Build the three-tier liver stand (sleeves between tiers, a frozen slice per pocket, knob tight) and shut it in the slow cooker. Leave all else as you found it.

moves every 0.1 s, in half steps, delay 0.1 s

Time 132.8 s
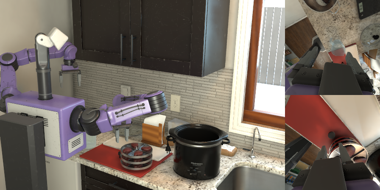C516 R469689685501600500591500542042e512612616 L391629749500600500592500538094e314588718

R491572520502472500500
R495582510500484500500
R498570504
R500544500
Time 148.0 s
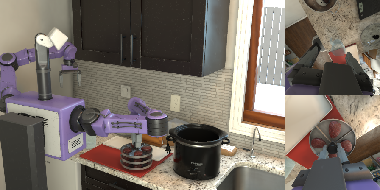C516 R490687667500600501526501403032e512627586 L391629749500600500592500538094e314588718

R502502500498644498500
R502502500498606498500
R502502500498562500500
hold
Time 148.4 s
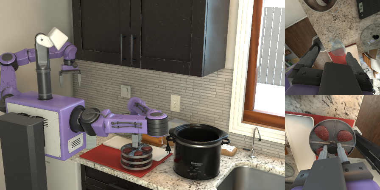C516 R490688667500600501463501407032e512627586 L391629749500600500592500538094e314588718

hold
hold
hold
R502502500498498500510
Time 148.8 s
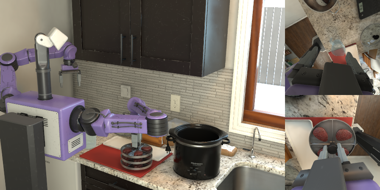C516 R490688667500600501460501408032e512627586 L391629749500600500592500538094e314588718

R502502500498490500509
R500502500498452500500
R498500500500410500500
R498498500500374500500
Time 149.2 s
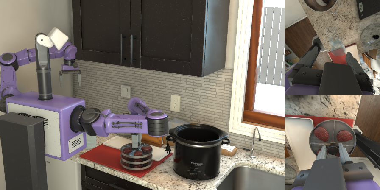C516 R490688667500600500478500402041e512627587 L391629749500600500592500538094e314588718

R498498500500358500500
R500500500500350500500
R500500500498348500500
R500500500498348500500
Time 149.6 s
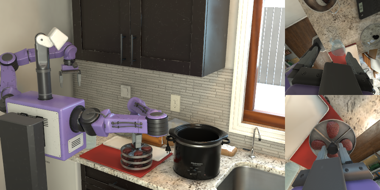C516 R490688667500600500554500416041e512627587 L391629749500600500592500538094e314588718

R500498500500348500500
R500498500500348500500
R500500500500348500500
R500500500500348500500
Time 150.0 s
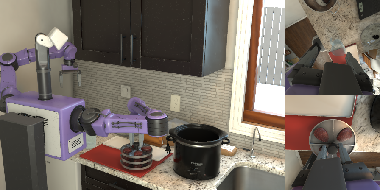C516 R490688667500600500599500483041e512627587 L391629749500600500592500538094e314588718

R500500500498348500500
R500500500498348500500
R500500500498348500500e502506500
R500500500500348500500
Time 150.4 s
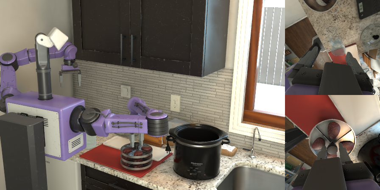C516 R490688667500600500579500562041e512627587 L391629749500600500592500538094e314588718

R500500500500346500500
R500498500500346500500
R500500500500346500500
R500500500500348500500
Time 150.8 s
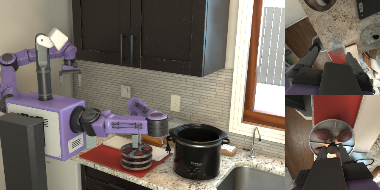C516 R490688667500600500507500600041e512628587 L391629749500600500592500538094e314588718

R500500500500348500500
R500500500500348500500
R500500498500348500500
R500500498500348500500
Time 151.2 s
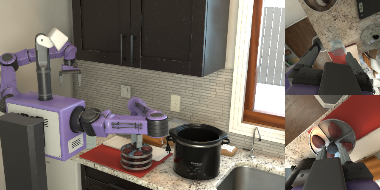C516 R490688667500600500431500572041e512629587 L391629749500600500592500538094e314588718

R500498500498348500500
R500498500498348500500
R500498500500352500500
R500500500500370500500
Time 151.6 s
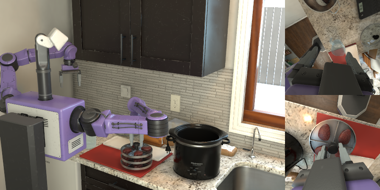C516 R490687667500600500400500498041e512628587 L391629749500600500592500538094e314588718

R500500500500400500500
R500500500500456500500
R500500500500514500485
R498500500500574500500
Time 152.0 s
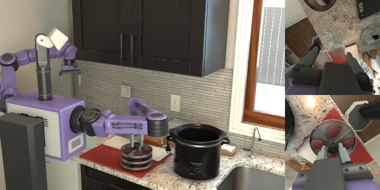C516 R490687667500600500407500463033e512629587 L391629749500600500592500538094e314588718

R500502500500614500500
R500502500500638500500e502504500
R500502500500648500500
R500502500500652500492
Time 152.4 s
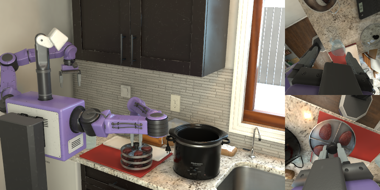C516 R490688667500600500404500528032e513629587 L391629749500600500592500538094e314588718

R500502500502652500500
R502502500502652500500
R502502500502652500500
R502502500500652500500
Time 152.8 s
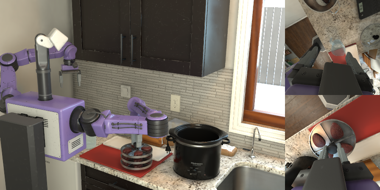C516 R490688667500600500456500590032e512629587 L391629749500600500592500538094e314588718

R502502500500654500500
R502502500500654500500
R502502500500654498500
R502502500500652498500
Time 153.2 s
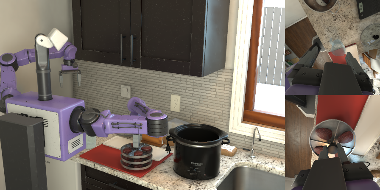C516 R490688667500600500537500593032e512628587 L391629749500600500592500538094e314588718

R502502500500652498500e502502502
R502502500500652498500
R502502500500652498500
R502502500500652498500
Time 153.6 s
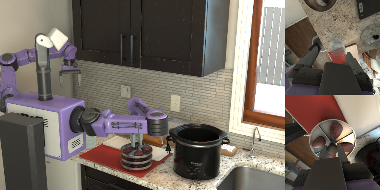C516 R490688667500600499594500535032e512628587 L391629749500600500592500538094e314588718

R502502500500652498500
R502502500500654498500
R502502500500654498500
R502502500500652498500
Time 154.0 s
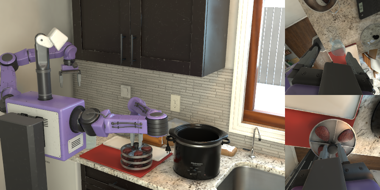C516 R490688667499600500589500454032e512628587 L391629749500600500592500538094e314588718

R502502500500652498500
R502502500500652498500
R502502500500652498500e502502500
R500502500500652498500
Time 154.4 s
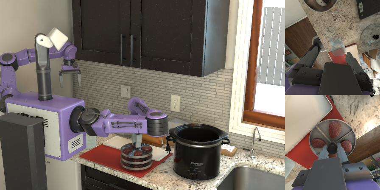C516 R490688667500600500526500404032e512627586 L391629749500600500592500538094e314588718

R500502500498646498500
R500502500498608500500
hold
hold
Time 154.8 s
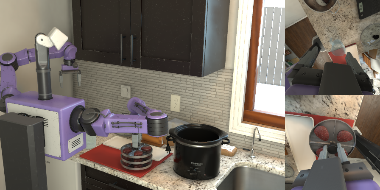C516 R490688667500600500463500407032e512627587 L391629749500600500592500538094e314588718

hold
hold
hold
R500502500500498500510
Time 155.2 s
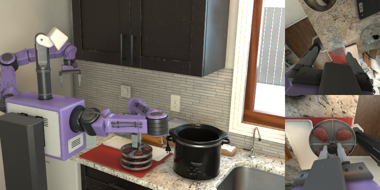C516 R490688667500600500460500408032e512627587 L391629749500600500592500538094e314588718

R500502500500490500500
R500502500498452500500
R500500500498410500500
R500498500498374500500
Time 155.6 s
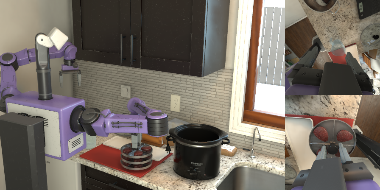C516 R490688667500600500471500404042e512627587 L391629749500600500592500538094e314588718

R500498500500358500500
R500500500500350500500
R500500500500348500500
R500500500498348500500
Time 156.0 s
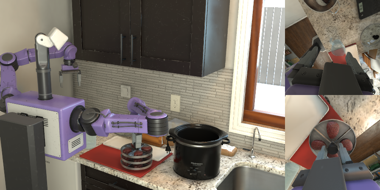C516 R490688667500600500554500416042e512627587 L391629749500600500592500538094e314588718

R500500500498348500500
R500500500498348500500
R500500500500348500500
R500500500500348502500e502510498
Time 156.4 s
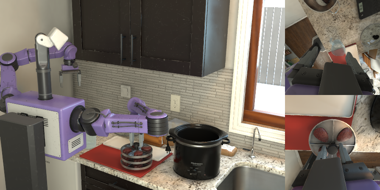C516 R490688667501600500599499483042e512627587 L391629749500600500592500538094e314588718

R500500500500348500500
R500500500500348500500
R500498500500348500500
R500498500500348500500
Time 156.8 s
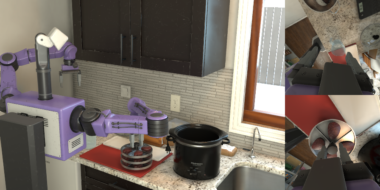C516 R490688667500600500579500562042e512628587 L391629749500600500592500538094e314588718

R500498500498348500500
R500500500500346500500
R500500500500346500500
R500500500500348500500
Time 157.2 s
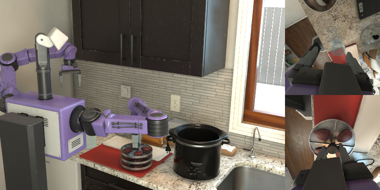C516 R490688668500600500517500598042e513628587 L391629749500600500592500538094e314588718

R500500498500348500500
R498500498500348500500
R498500500500348500500
R500500500500348500500
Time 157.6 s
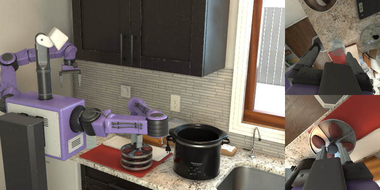C516 R490688667500600500431500573042e512629587 L391629749500600500592500538094e314588718

R500500500500348500500
R500500500500348500500
R500498500500350500500
R500498500500370500500
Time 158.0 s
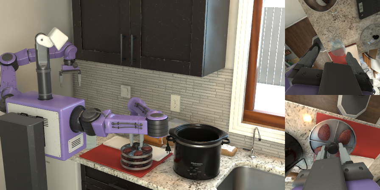C516 R490688667500600500400500508042e512629587 L391629749500600500592500538094e314588718

R500500500500400500500
R500500500500458500500
R500500500500514500484
R500500500500574500500
